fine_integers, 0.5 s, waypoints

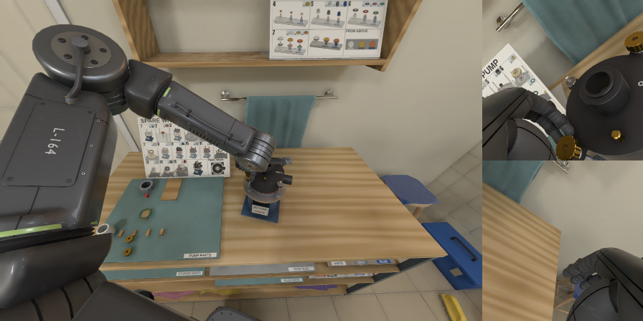R 419 -387 382, 0 0 -100, 100 0 0, 81, tips 13 -10 103, 18 89 104, 3 90 105, -11 90 102, -24 88 86. L 484 107 227, 0 0 -100, -88 -47 0, 23, tips 13 -21 104, 20 -56 105, 5 -57 105, -8 -34 50, -18 -34 45. Base. Head 18 42. Camera 133 22 614, 71 23 -67, 31 -95 0
41896,-38680,38172,-22185,-22197,7,8060,1253,-1035,10329,1775,8899,10427,330,8962,10528,-1055,8990,10218,-2366,8784,8576,48392,10676,22684,26886,-16189,25,2273,1311,-2127,10371,2006,-5605,10472,520,-5714,10508,-814,-3445,5040,-1816,-3355,4528,0,0,0,3130,7314

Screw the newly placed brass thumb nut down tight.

41871,-38507,38245,-22198,-22223,36,8060,1252,-1034,10329,1776,8898,10428,330,8961,10529,-1055,8989,10218,-2366,8784,8577,48372,10825,22742,27191,-15738,-27,1985,1274,-2497,10420,1952,-5364,10522,522,-5280,10518,-825,-3342,5415,-1811,-3332,4953,-53,-41,0,3128,7315
